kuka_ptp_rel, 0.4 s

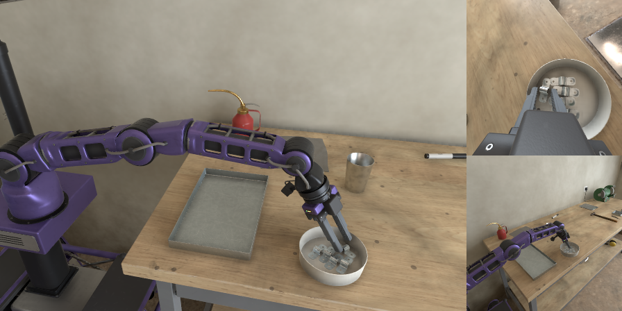R joints -1 70 -8 25 7 56 34, 842 -13 38, 50 -3 -87, -51 -81 -27, 27. Torso joints 65. Camera 729 -673 652, -18 83 -52, 98 21 0

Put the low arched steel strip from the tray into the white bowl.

PTP_REL {A1 -0.18, A2 -2.21, A3 -0.01, A4 2.07, A5 -0.05, A6 0.11, A7 -0.11}
